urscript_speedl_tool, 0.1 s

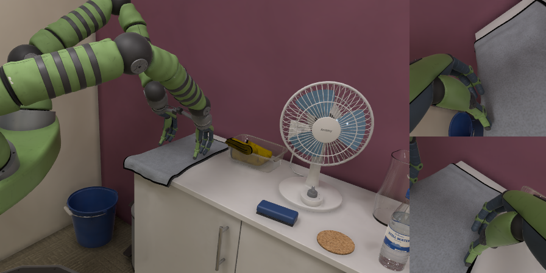R 20 598 1288, -13 99 3, 50 4 86, 42, tips 14 12 146, 23 70 144, 6 70 144. L -123 598 1393, -13 99 2, -45 -4 -89, 43, tips 15 -12 147, 24 -70 144, 6 -69 144. Camera 1429, 3 38 93, 100 -7 0

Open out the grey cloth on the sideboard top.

speedl(in_tool([-0.002, -0.002, 0.027, 0.00, 0.00, 0.00]), a=5) # right
rq_move(165) # right
set_thumb([0.000, 0.000, 0.000]) # right
set_index([0.000, 0.000, 0.000]) # right
set_middle([0.000, 0.000, 0.000]) # right
speedl(in_tool([0.004, -0.003, 0.022, 0.00, 0.00, 0.00]), a=5) # left
rq_move(164) # left
set_thumb([0.000, 0.000, 0.000]) # left
set_index([0.000, 0.000, 0.000]) # left
set_middle([0.000, 0.000, 0.000]) # left
